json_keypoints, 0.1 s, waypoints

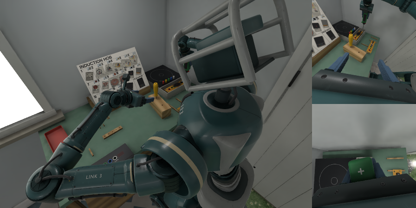R 460 -552 953, 1 -46 -89, -100 -1 -1, 42. L 375 -6 1026, 8 -86 -50, -100 -9 0, 86. Base. Camera -60 383 1488, 50 -55 -67, -75 -66 -3
{"right": {"points": [457.8, -497.1, 1060.0, 490.4, -552.0, 953.8, 428.6, -552.5, 953.0]}, "left": {"points": [365.2, 97.5, 1085.9, 321.6, -10.5, 1025.4, 427.6, -1.1, 1025.8]}, "base": [0.0, 0.0, 0.000]}

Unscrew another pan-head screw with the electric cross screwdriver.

{"right": {"points": [458.1, -500.2, 1048.8, 485.8, -553.9, 941.9, 433.8, -554.5, 941.4]}, "left": {"points": [367.1, 95.2, 1085.1, 323.3, -12.7, 1024.5, 429.3, -3.3, 1024.6]}, "base": [-0.1, 0.0, 0.000]}
